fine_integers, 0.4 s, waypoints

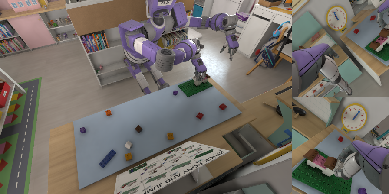R 469 48 100, 0 1 -100, 97 -26 0, 26, tips 16 25 124, 23 66 125, 7 66 124, -10 43 56. L 500 311 162, 0 0 -100, -90 43 0, 71, tips 15 12 123, 15 -104 124, 6 -44 74, -10 -41 66. Base. Camera 789 -665 753, -51 38 -77, 65 76 -5
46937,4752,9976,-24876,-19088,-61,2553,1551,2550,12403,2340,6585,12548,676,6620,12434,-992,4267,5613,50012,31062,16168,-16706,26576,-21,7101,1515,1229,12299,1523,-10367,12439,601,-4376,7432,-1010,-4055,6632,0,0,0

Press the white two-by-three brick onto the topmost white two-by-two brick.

46998,4728,8892,-24862,-19094,-30,1100,1934,5561,11299,2149,4931,12051,573,5379,12005,-989,4190,5575,50029,31067,16193,-16707,26577,-24,7120,1503,1201,12308,1511,-10569,12416,603,-4376,7422,-1008,-4056,6623,-12,4,0
